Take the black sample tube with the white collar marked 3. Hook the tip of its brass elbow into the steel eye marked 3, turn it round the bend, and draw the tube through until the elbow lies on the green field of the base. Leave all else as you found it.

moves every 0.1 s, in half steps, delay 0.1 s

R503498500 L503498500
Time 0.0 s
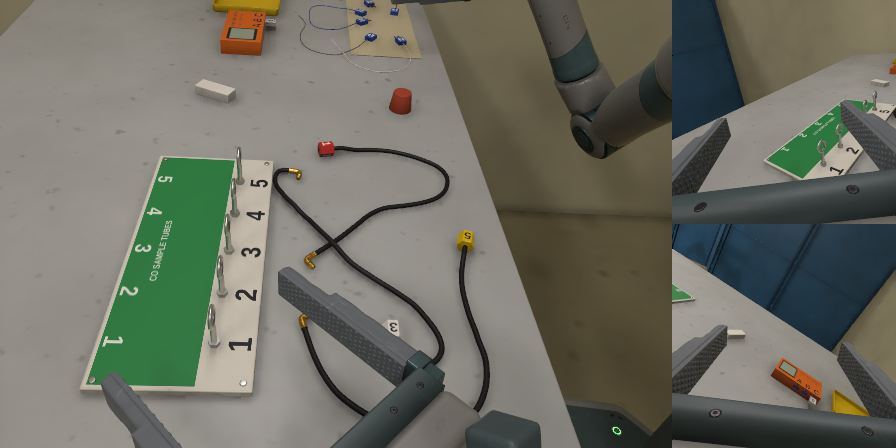C542 R521574482403507475474463589128e634634474 L481581308429507570571503571128e569584186

L504498498499502502500
L510498498497504503494
R501498498 L518498497494512508500
L528498497491518511494
L538496498485526516500
L547494497481532520494
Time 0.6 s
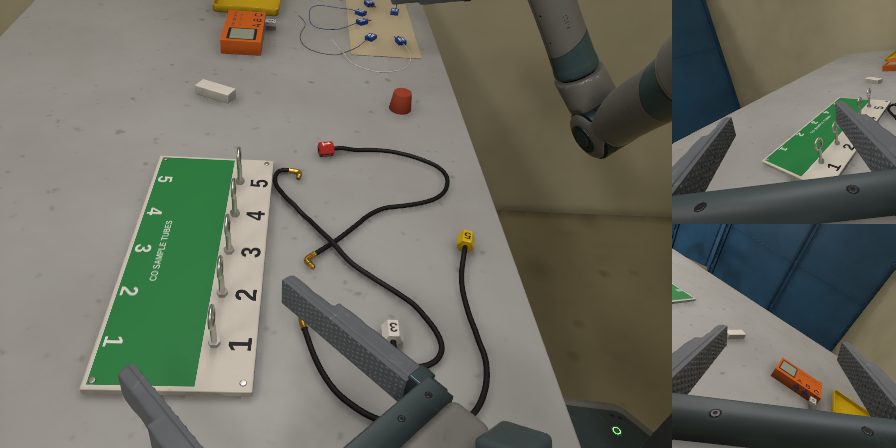C542 R521574482403507475474463589128e634634474 L484581307434507575575508566116e572579184

L543494494482530519500
L535494495485524516500
L524494496490518512500
L520494498491514511500
L517496498492512509500
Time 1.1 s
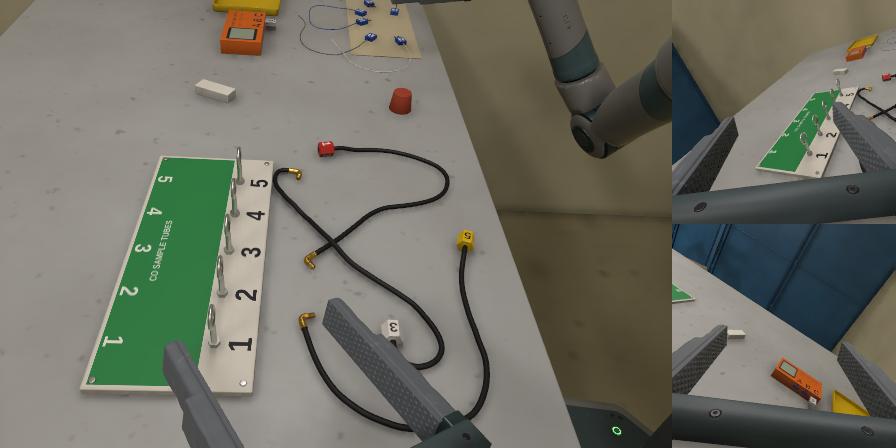C542 R521574482403507475474463589128e634634474 L490580307447509584583524550110e575567181

L517496498491510508494
L516494500491510508500
L514494501491510508500
L514494501491512508500
L513494503490512510500
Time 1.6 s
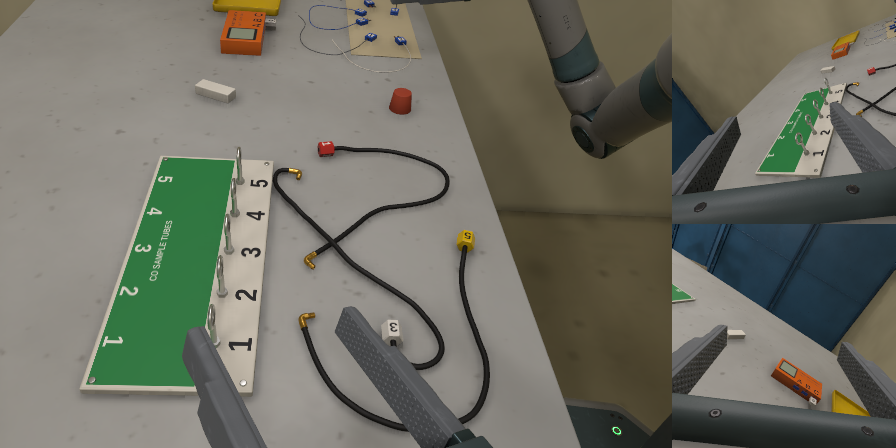C542 R521574482403507475474463589128e634634474 L493579307452510587585531543104e575560180

L512494502490512510500
L512494502488510508494
L515492504486514511500
L515490507481516513500
L514488511477520515500
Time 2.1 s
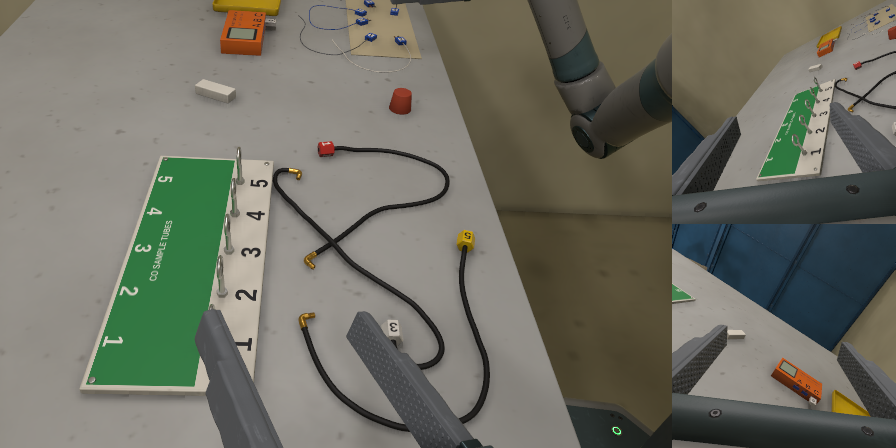C542 R521574482403507475474463589128e634634474 L495578307459515590585541532104e574552181

L513484516472522518500e476436514
L511482522468524520500e469428519
L507482526464524522490e460424527
L505484532462524521485e452418533
L502486535461524520500e447416539
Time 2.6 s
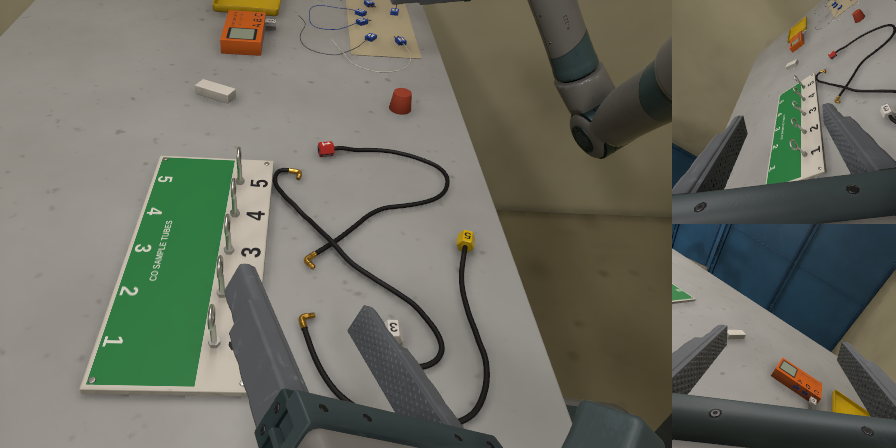C542 R521574482403507475474463589128e634634475 L497575311471528591582556509083e568538185

L498488540461524520496e444412547
L496490543461522520500e442412556
L494492549461522520496e438410563
L494494555461522520500e437412570
L493496559461522520496e434416578
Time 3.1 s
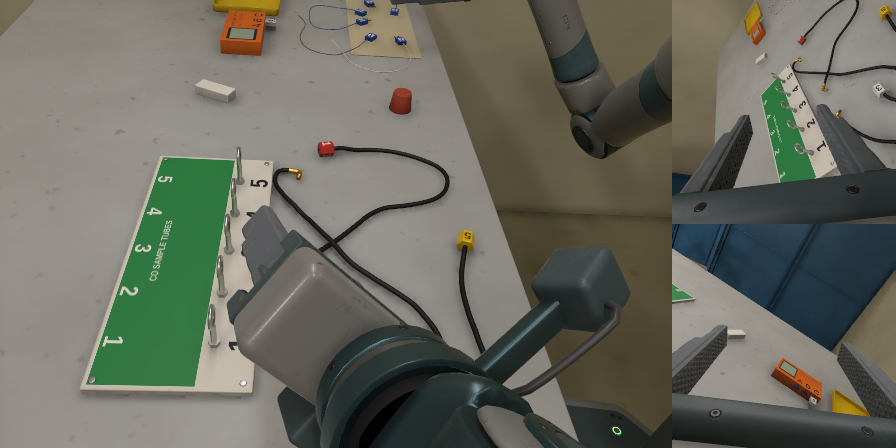C542 R521574482403507475474463589128e634634474 L497573319479547586574565483075e559524193

L493500562461522520500e435418586
L492504566461522520496e434420593
L494508570461522520500e433428601
L495512573461522522496e436426610
L495514576461522522500
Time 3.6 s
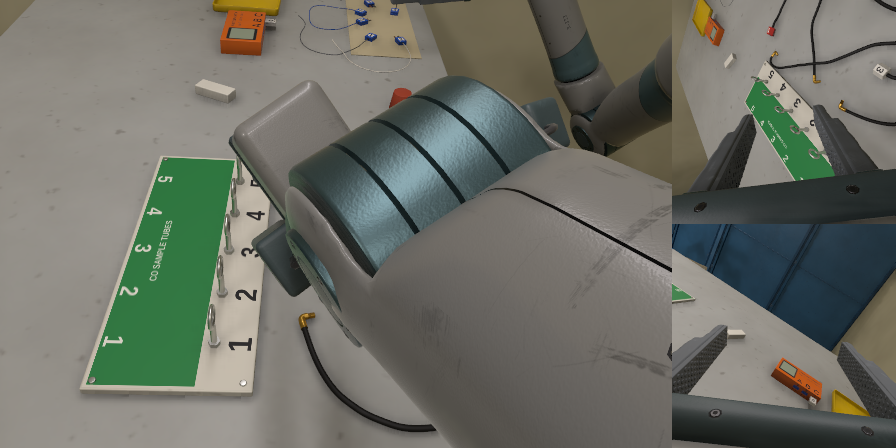C542 R521574482403507475474463589128e634634474 L495574331484566573560565454067e546508210

L492516579461520522496
L494520583462520521500
L494524586462520521497
L496528587461522522500e470428669
L495530589461522522496e478434678
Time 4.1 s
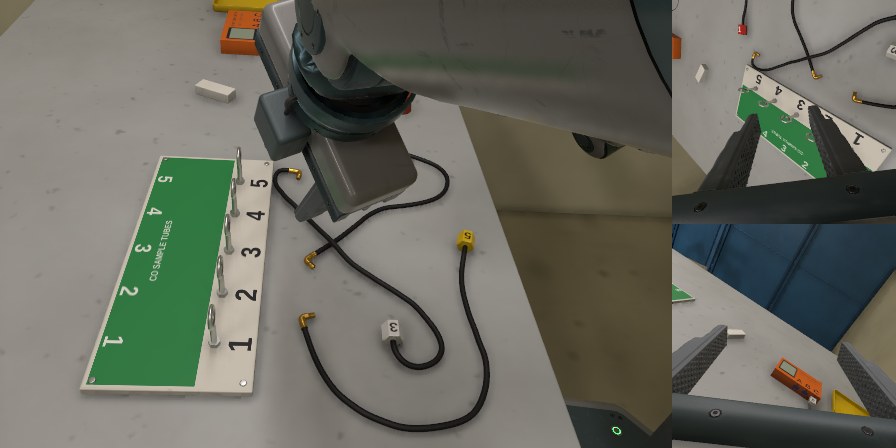C542 R521574482403507475474463589128e634634474 L493578348483582555542557429056e535492237

L496532590461522522500e484444684
L497534593461520522497e490458686
L497536596461520522500e496472688
L497536598463520524496
L499538600463520524500
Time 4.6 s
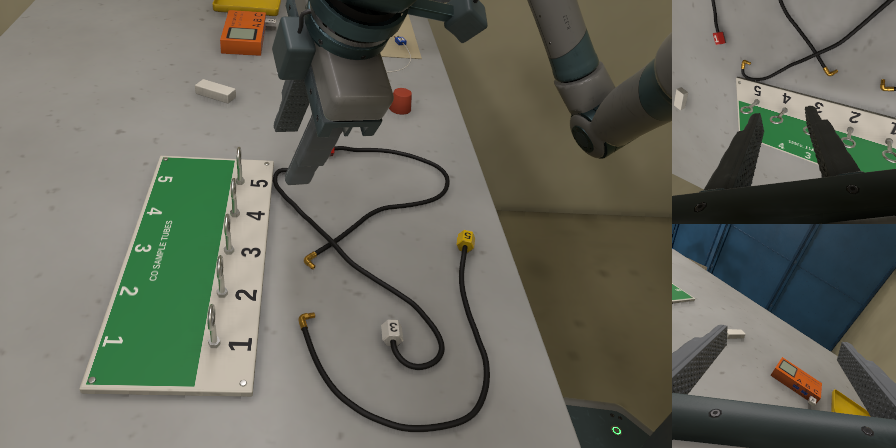C542 R521574482403507475474463589128e634634474 L492585368476592532521537410045e532481280

L500540601463522524497
L499542602461522522500
L500542601461520522497e498550664
L501538594465518521500e485568638
L500532580469516519500e478574606
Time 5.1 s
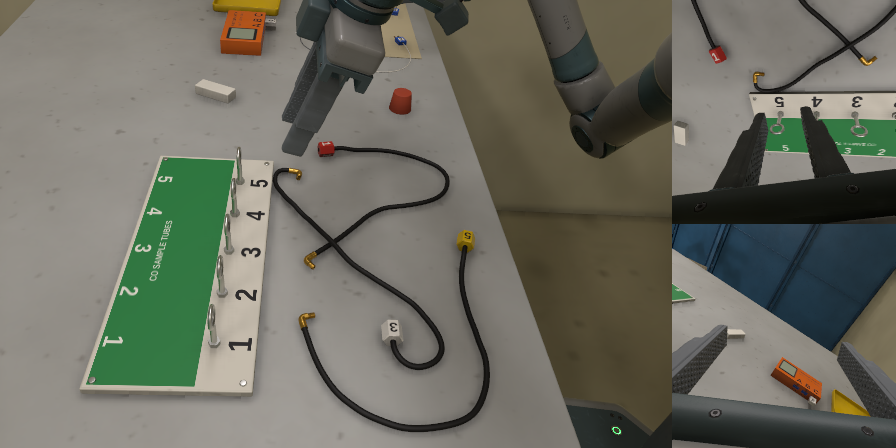C542 R521574482403507475474463589128e634634474 L492593387466593513505515401039e533484309

L499522558479512514500e481564574
L501514540487508510500e485548550
hold
hold
hold
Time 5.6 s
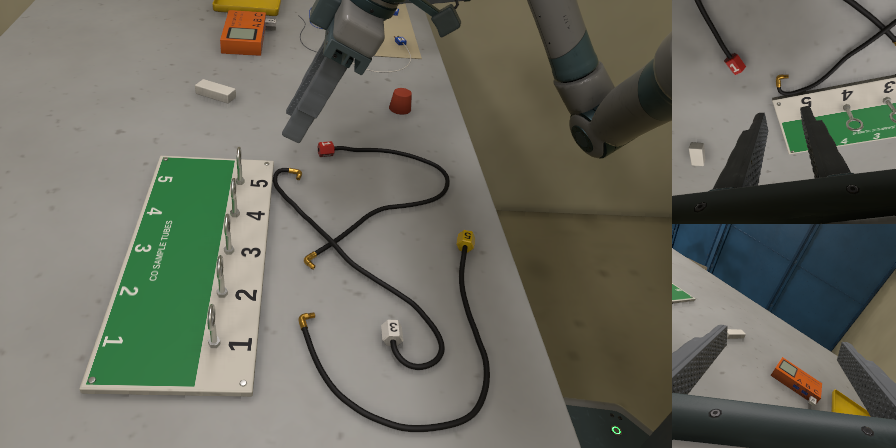C542 R521574482403507475474463589128e634634474 L491598399458591502496500400039e530495324

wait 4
L503496497
hold
hold
hold
L500504497499500502496e493512502
L500512497499502502488e484522500
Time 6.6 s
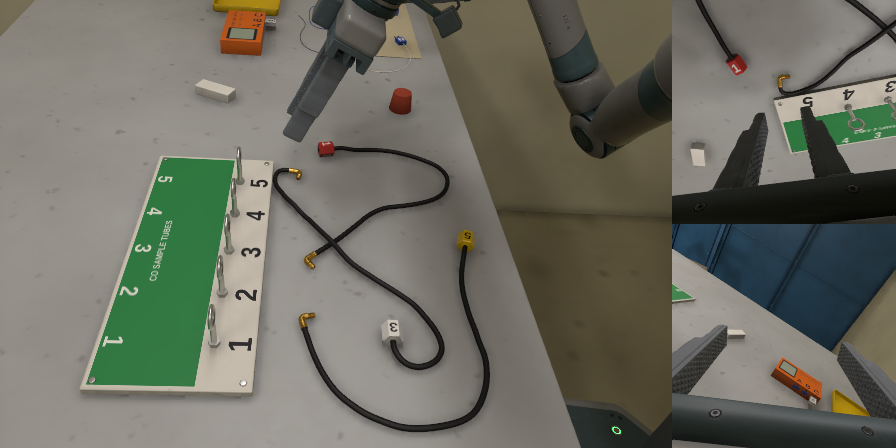C542 R521574482403507475474463589128e634634474 L492598399458591502496500400035e530495324

L496528499e471538497
L493542499500502503492e463550498
L490554500500504503500e463554501
L490560500502504504497e462560502
L490556500e463562498
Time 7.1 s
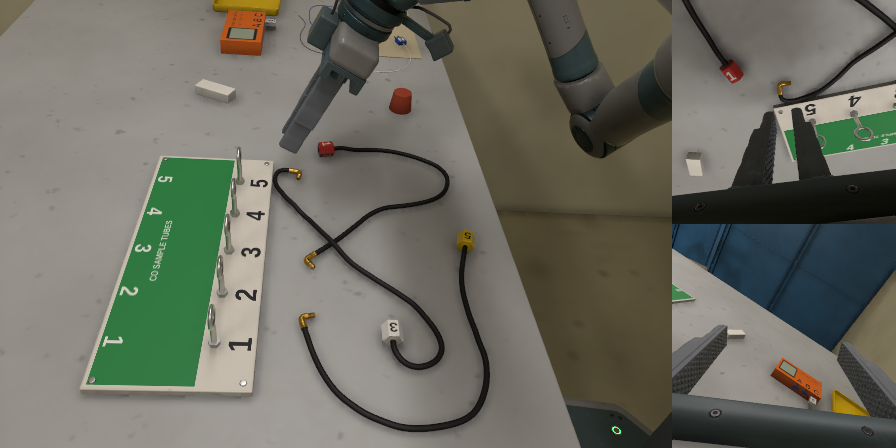C542 R521574482403507475474463589128e634634474 L490606399457590502494499400016e524504323

L493548499e463564495
L494536498e471552497
L496526499e482536500
L498516499e490522502
L498508499
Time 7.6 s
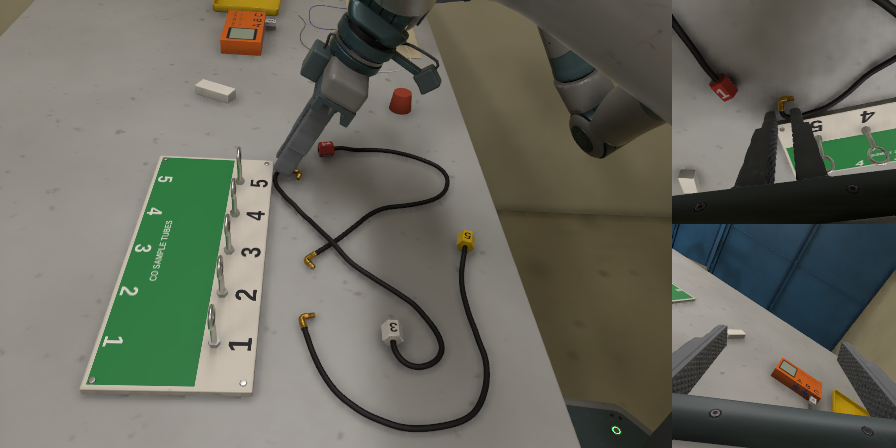C542 R521574482403507475474463589128e634634474 L488614400456590503493500400016e519512322

hold
hold
hold
L503498497500500500484
hold
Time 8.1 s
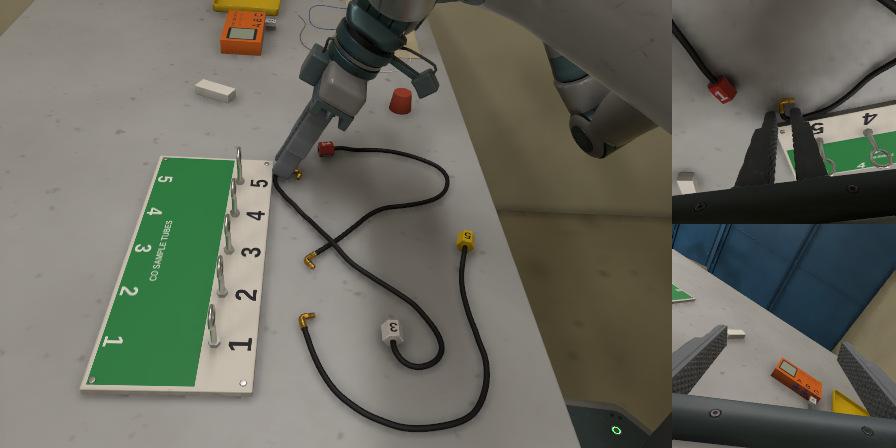C542 R521574482403507475474463589128e634634474 L488615400456590503493500400013e518513323

hold
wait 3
L501494498
L501488498
L501478496500494500500
L501470493500486500500
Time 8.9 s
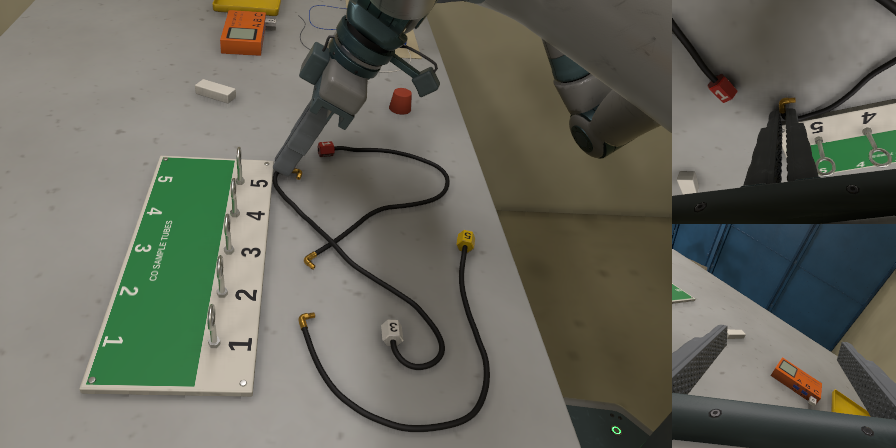C542 R521574482403507475474463589128e634634475 L488613399456590503494500400006e518512322

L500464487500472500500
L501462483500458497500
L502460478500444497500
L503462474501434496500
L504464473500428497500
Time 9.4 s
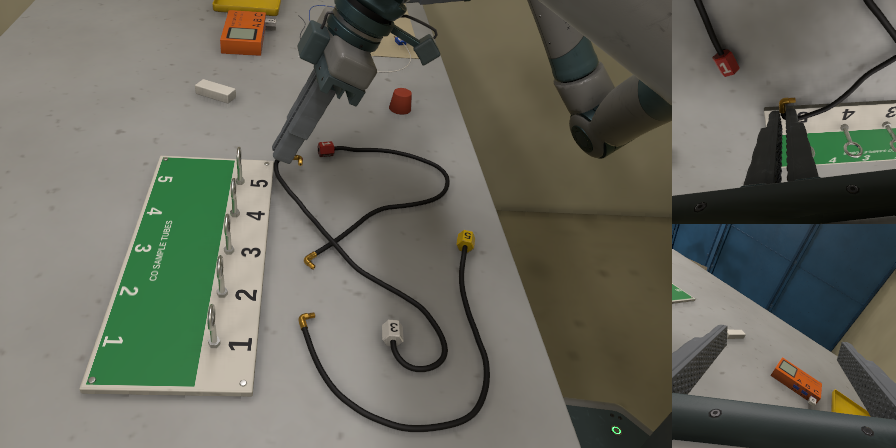C542 R521574482403507475474463589128e634634474 L488607397458590492518500402006e521510324

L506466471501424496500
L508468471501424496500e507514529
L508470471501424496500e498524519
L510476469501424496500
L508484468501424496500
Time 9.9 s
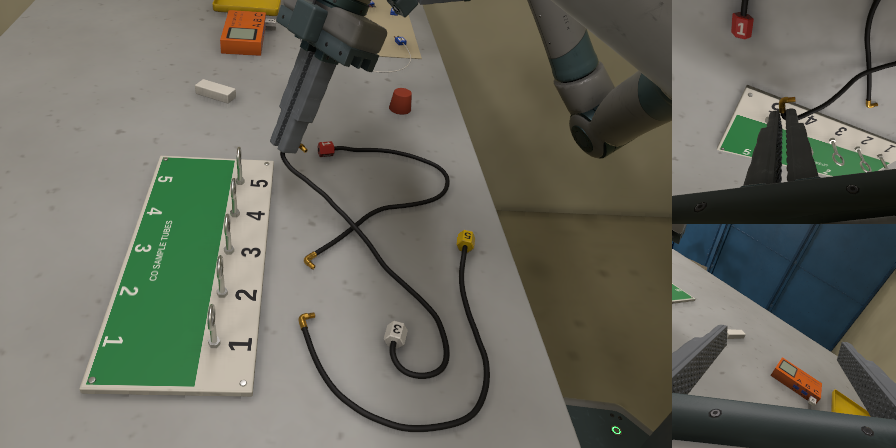C542 R521574482403507475474463589128e634634474 L489601391472592472569499428006e522512330

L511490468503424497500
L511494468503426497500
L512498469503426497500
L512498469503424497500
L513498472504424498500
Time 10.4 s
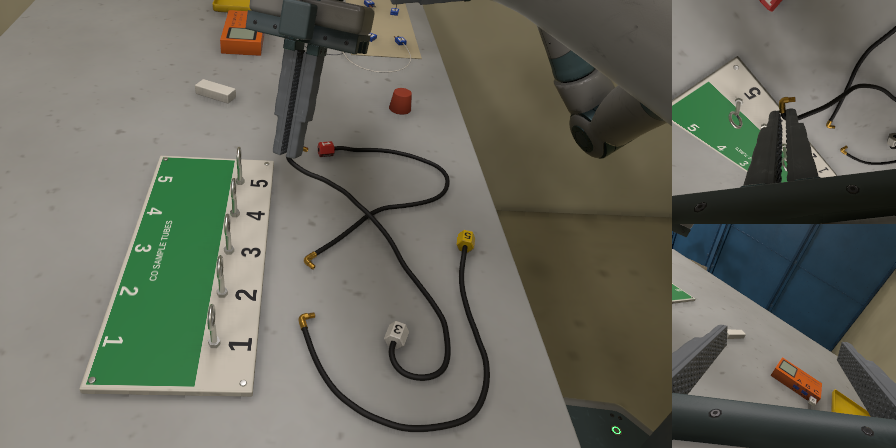C542 R521574482403507475474463589128e634634474 L491600385492593464596498472006e521515330

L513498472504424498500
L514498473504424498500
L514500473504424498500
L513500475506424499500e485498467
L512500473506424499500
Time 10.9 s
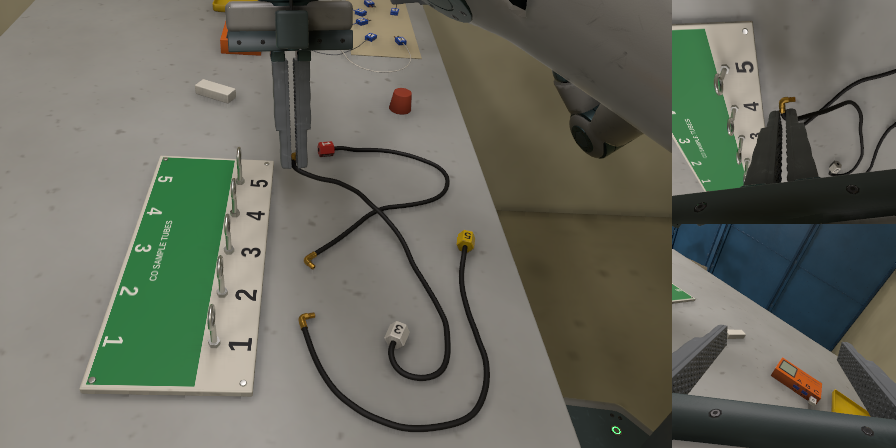C542 R521574482403507475474463589128e634634474 L493600380511594468597497524006e518517325

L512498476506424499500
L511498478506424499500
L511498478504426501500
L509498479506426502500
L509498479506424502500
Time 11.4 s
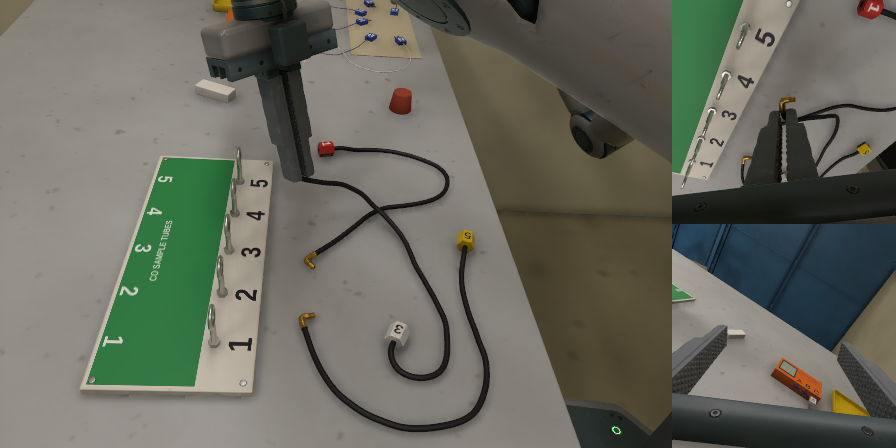C542 R521574482403507475474463589128e634634474 L495600376524595481572496569006e515514314

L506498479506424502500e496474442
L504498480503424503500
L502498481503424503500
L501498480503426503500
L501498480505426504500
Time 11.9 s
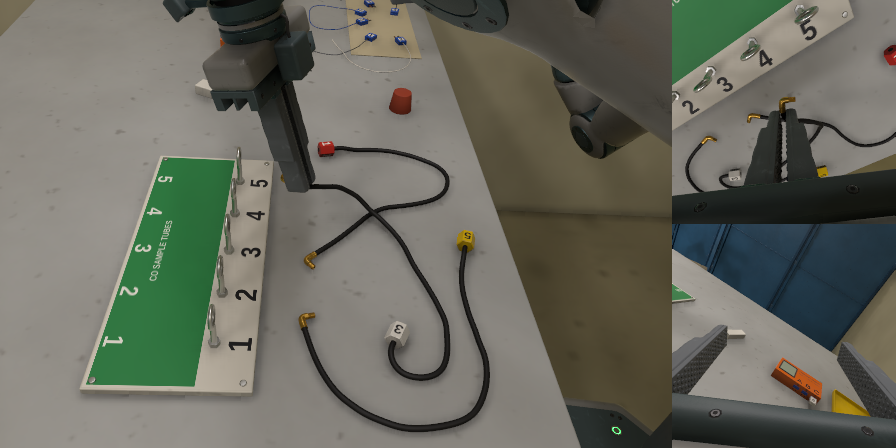C542 R521574482403507475474463589128e634634474 L495600373528596496532495595006e514509305

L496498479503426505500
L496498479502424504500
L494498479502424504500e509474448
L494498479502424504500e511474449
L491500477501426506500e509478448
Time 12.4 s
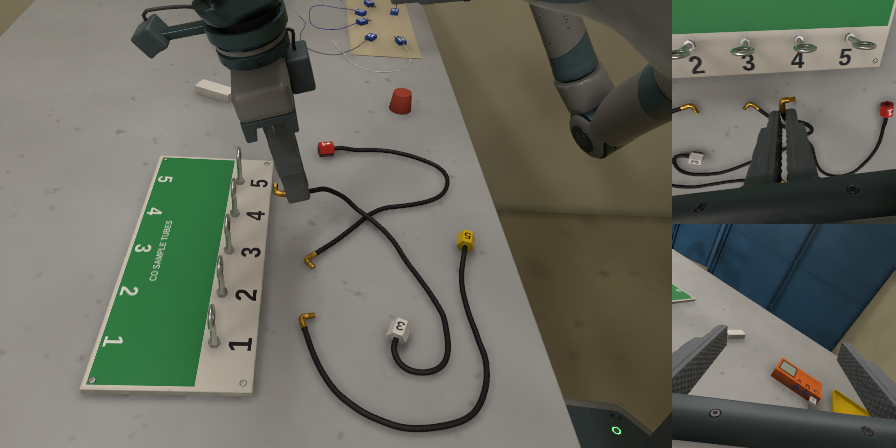C542 R521574482403507475474463589128e634634474 L494600369523597511481493598006e516502293

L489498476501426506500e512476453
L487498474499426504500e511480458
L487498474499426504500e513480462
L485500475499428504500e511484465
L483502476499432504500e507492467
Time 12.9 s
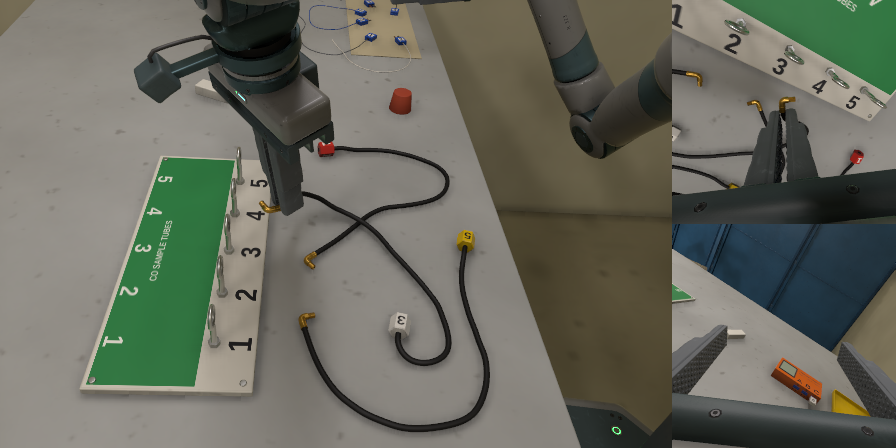C542 R521574482403507475474463589128e634634474 L492601364511597520435492575006e519497283

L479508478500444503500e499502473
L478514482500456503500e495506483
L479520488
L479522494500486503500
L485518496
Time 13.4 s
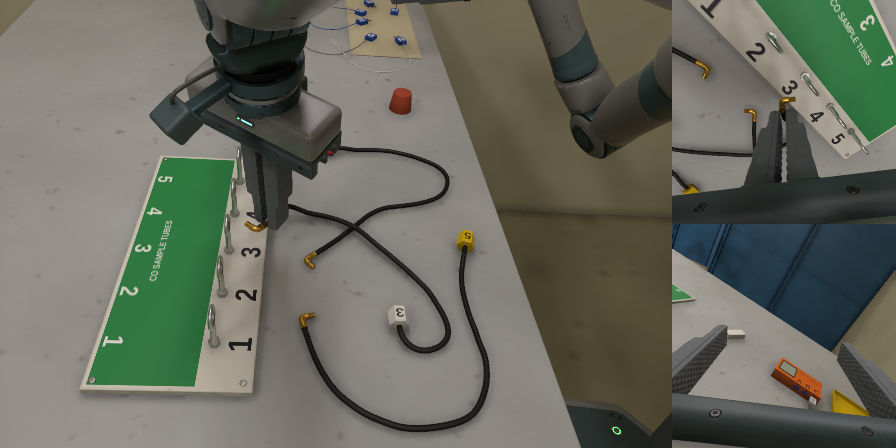C542 R521574482403507475474463589128e634634474 L487604361502597522414491550006e519497279

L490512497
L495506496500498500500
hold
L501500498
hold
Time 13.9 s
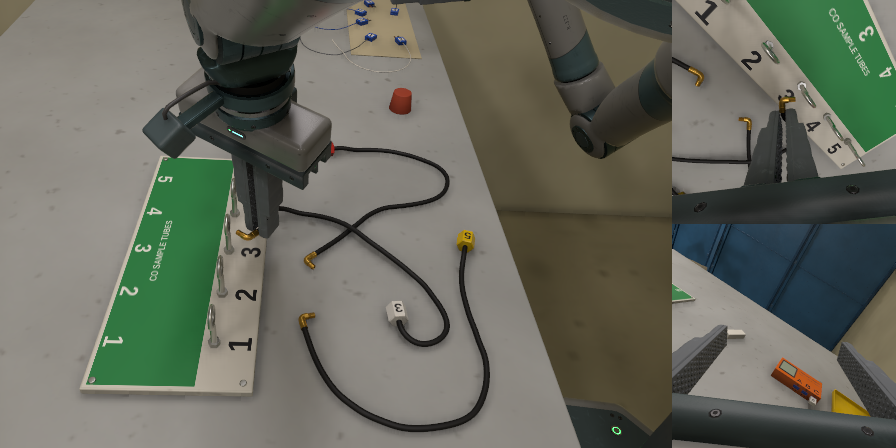C542 R521574482403507475474463589128e634634474 L485606361502597522413490549006e518498279

hold
hold
L500498500
L497498500500498500500e493514499
L495498503e487520500
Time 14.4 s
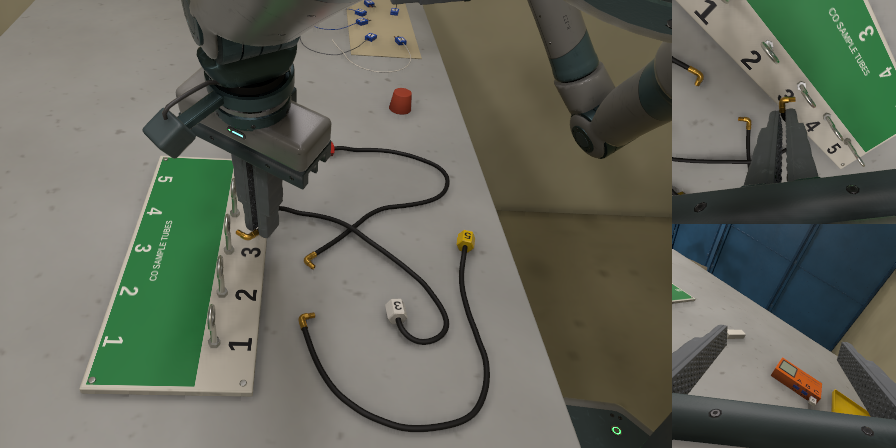C542 R521574482403507475474463589128e634634474 L485606361502597522413491549006e518498279

L491496505497498500500e486522501
L488496508
L487496510494502501500
L488498508494508501500
L488496505492516501500
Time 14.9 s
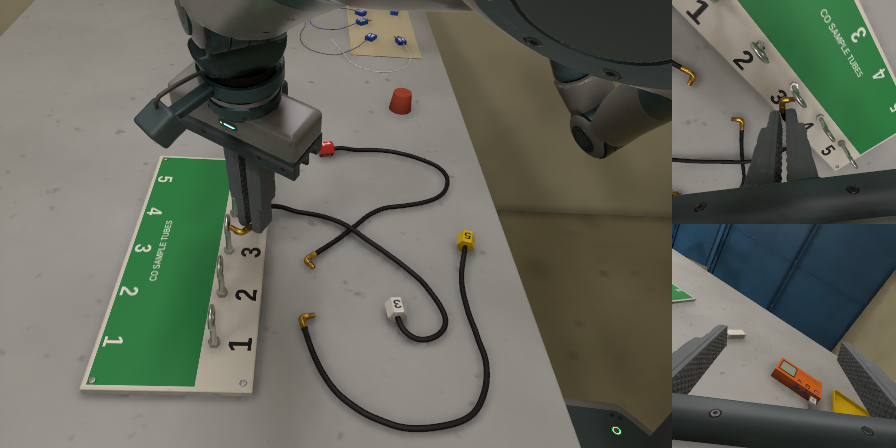C542 R521574482403507475474463589128e634634474 L483605363502598520413492549006e516502281

L490498502492526501500
L493498499492532501500
L497500497493538502500
L498498496494542501500
L499496494496546502500
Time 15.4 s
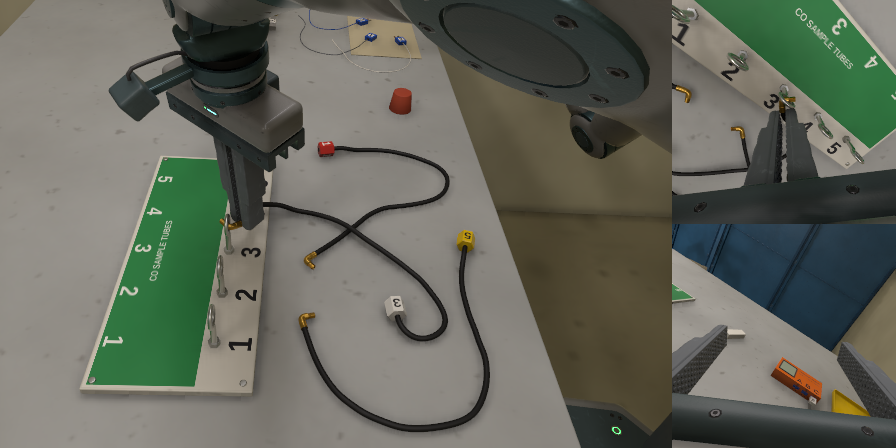C542 R521574482403507475474463589128e634634474 L481605363505599513426495568006e513505284

L501498493496546499500
L501498493497546500500
L499498492497546500500
L502496491498546499500
L502496491498546499500
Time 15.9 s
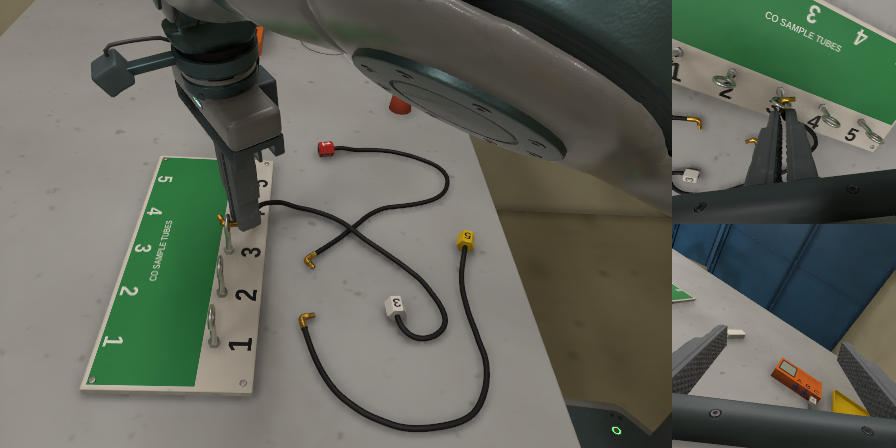C542 R521574482403507475474463589128e634634474 L481605362509599509449496586006e512509284

L502496491498542499500
L502496491498538499500
L501498493498528499500
L499496494498520499500
hold
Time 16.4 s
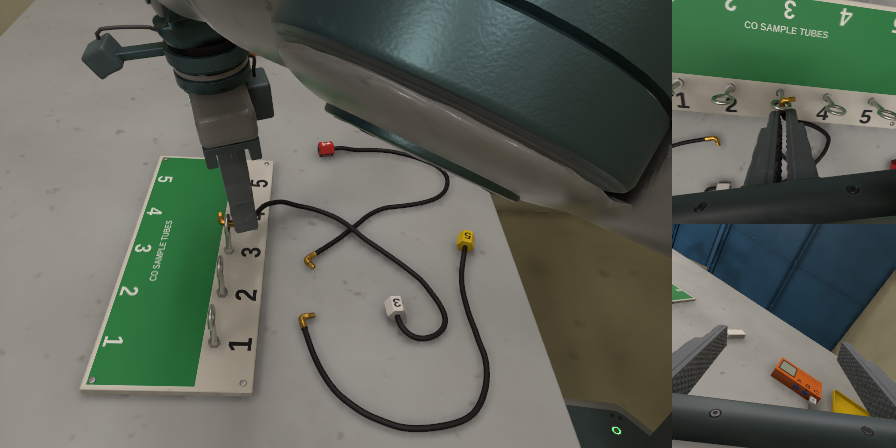C542 R521574482403507475474463589128e634634474 L481605361512599505474498597006e510513284

L503498497500506500500
hold
hold
hold
L501504498
L501508498500500500510
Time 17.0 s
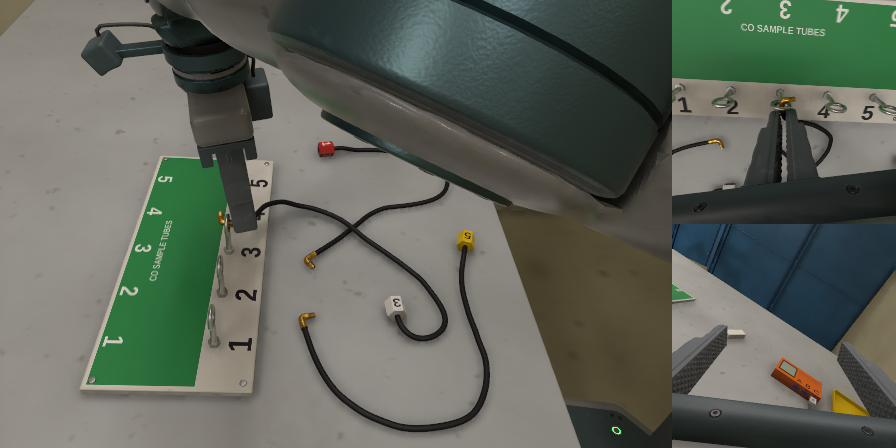C542 R521574482403507475474463589128e634634474 L481605361512599505477498597006e510513284

L501508498500500500507
hold
hold
hold
L503496497
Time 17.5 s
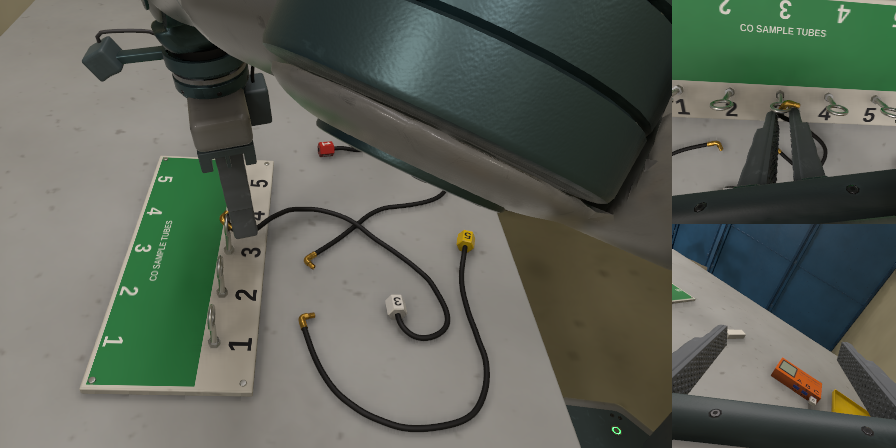C542 R521574482403507475474463589128e634634474 L481606361512599505477498597013e509514285

L503494497500500500512
L501488498
L501482498500500500523
L498476499
L498472499502500501518
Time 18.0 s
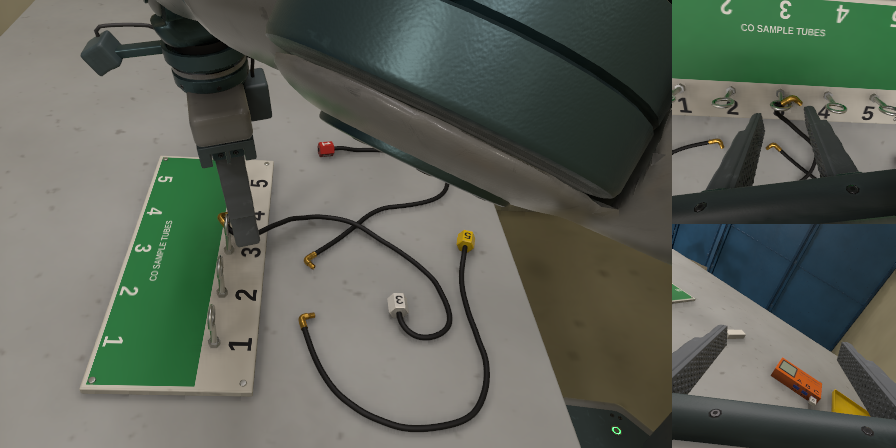C542 R521574482403507475474463589128e634634474 L481604361512599504477499597047e510513285

L497472497
L497476497500500500505
L497482497
L498488499
hold
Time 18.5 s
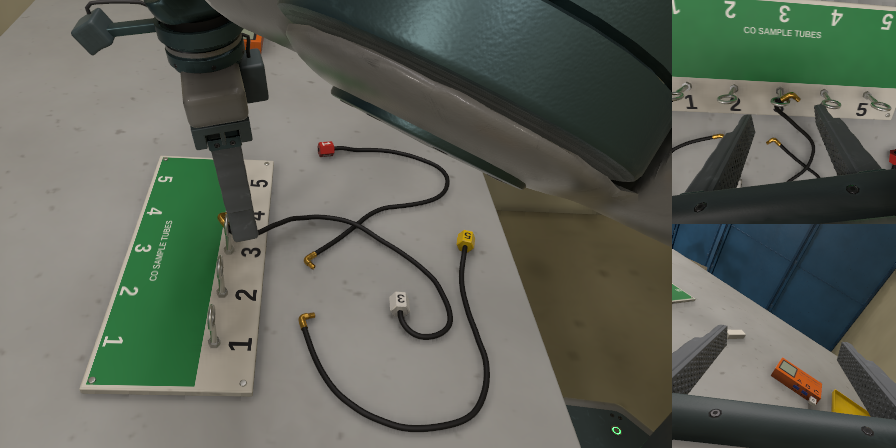C542 R521574482403507475474463589128e634634474 L480600361512599505477498597070e510512284

hold
hold
hold
L501498498500496503497
L500498500499492504491
L499498502496484505500
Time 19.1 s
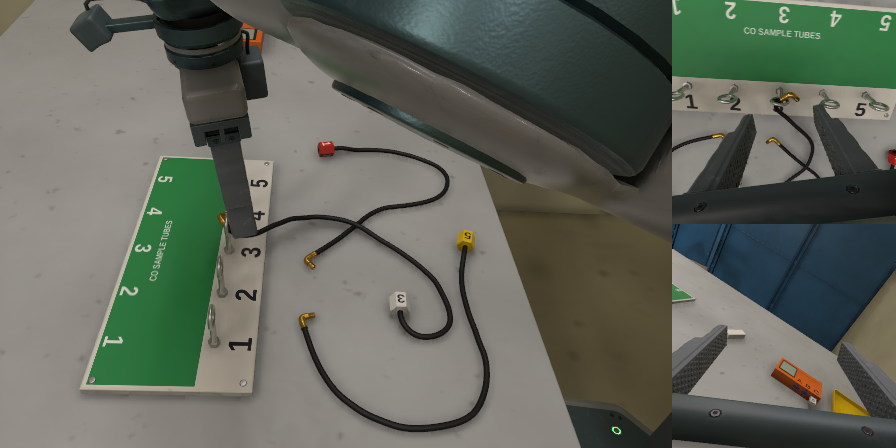C542 R521574482403507475474463589128e634634474 L480600361512599505476498597061e510511285

L499498504494476508490
L498500506491466511500
L498500509489460514490
L495498509490456515500
L495498509489454517491
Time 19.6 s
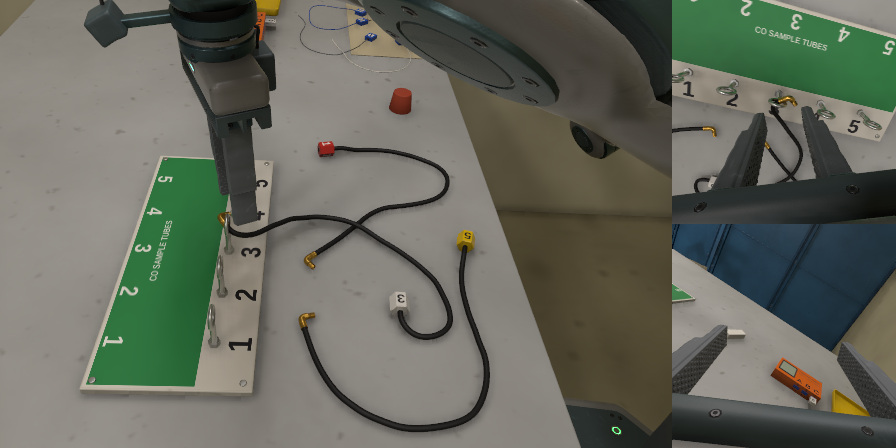C542 R521574482403507475474463589128e634634474 L479600363504600500454501589041e513506290

L494498511489454517500
L495500509487454515490e525472561
L495500509489456514500
L495500509489456514494e518488556
L495504509491462514500e512498549
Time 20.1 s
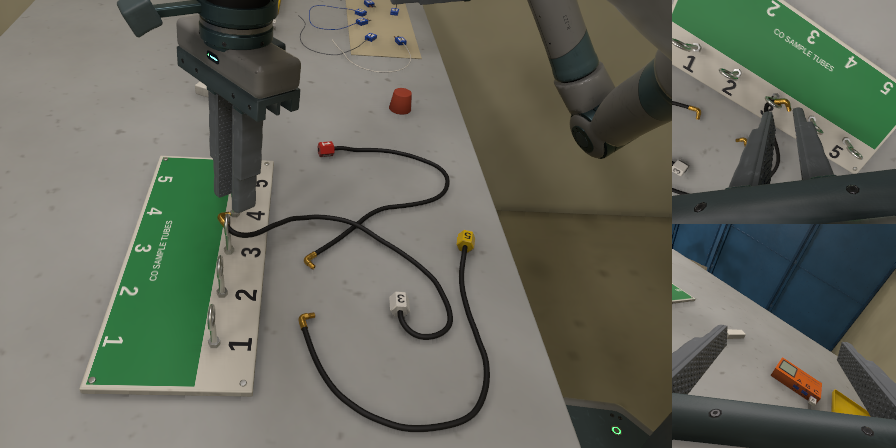C542 R521574482403507475474463589128e634634474 L477600365494600492429502570016e518500300

L495508506493468512500e504508537
L497516503495476509500e497514529
L499522502495484506500e494518521
L500526500497492503500e492518516
L501524498
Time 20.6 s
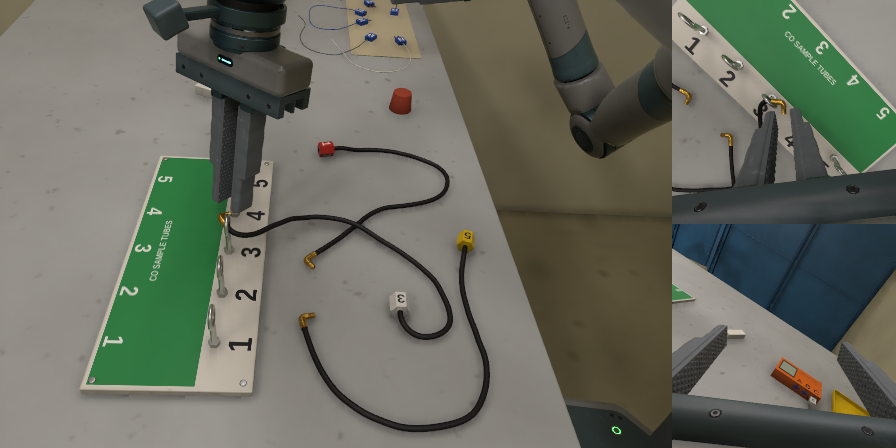C542 R521574482403507475474463589128e634634474 L477603366490599486418500558016e518501305

L501518498
L503512497
hold
hold
L501500498
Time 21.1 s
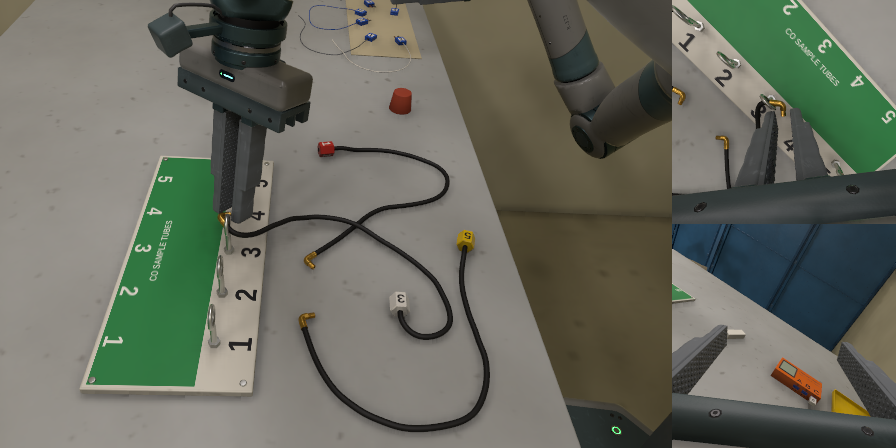C542 R521574482403507475474463589128e634634474 L477606366490599486418500557016e518503306

L501500498500500500484
hold
hold
hold
hold
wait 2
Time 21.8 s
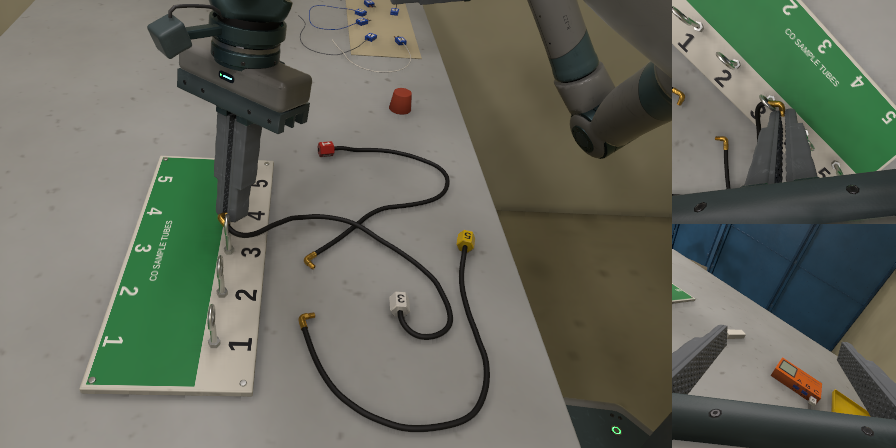C542 R521574482403507475474463589128e634634474 L476607366490599486418500557004e517503306

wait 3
L500498500
L497498503
L491498508500504500500
L486500511501508498500
L480502512503518497500
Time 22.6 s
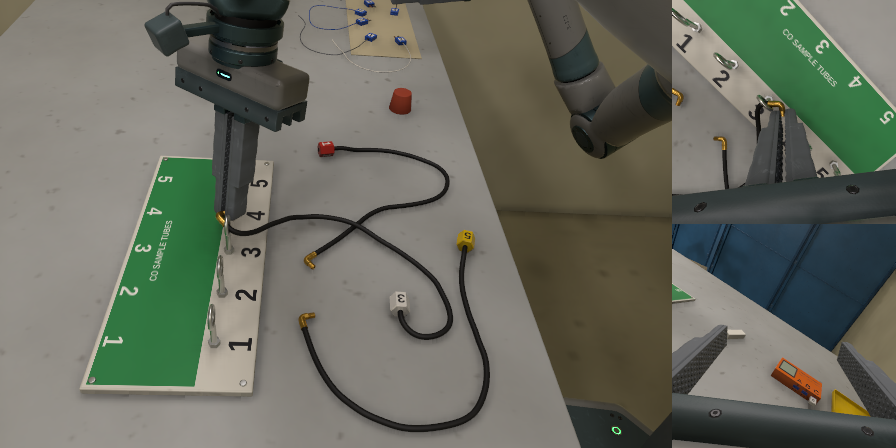C542 R521574482403507475474463589128e634634474 L475607367491599486419501559004e517505307

L477504512504524495500
L476508511504534493500
L477510509504540493500
L477510507504544493500
L478510505505544491500
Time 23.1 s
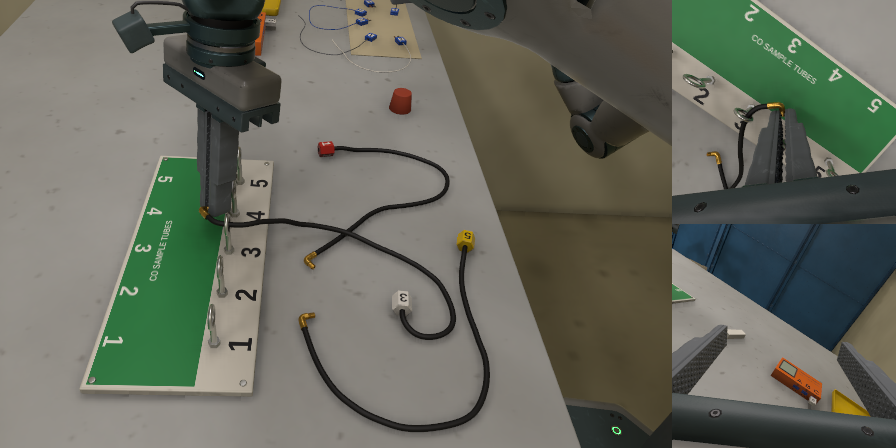C542 R521574482403507475474463589128e634634474 L471608369493599489432503573005e514510307

L478508505503546490500
L479510504503546490500
L481510505500546490500
L481512505500544490500
L483512505500542490500
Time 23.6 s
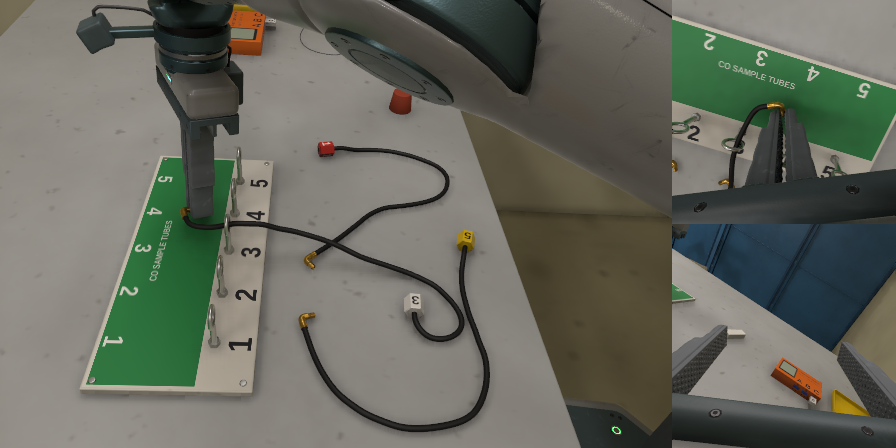C542 R521574482403507475474463589128e634634474 L466610371497600492459506591005e510517305

L485512503500538490500
L487512503499530492500
L492510501499522494500
L497510500500514497500
L498506499
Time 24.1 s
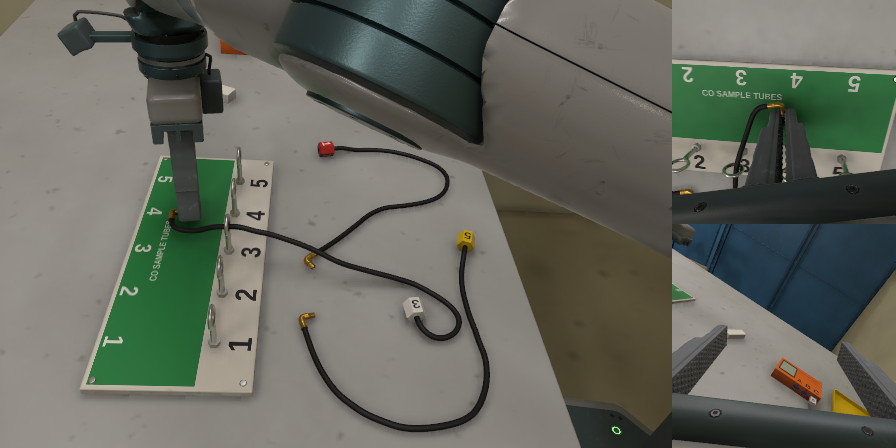C542 R521574482403507475474463589128e634634474 L463613372502600492480508598005e508525308

hold
hold
hold
hold
hold
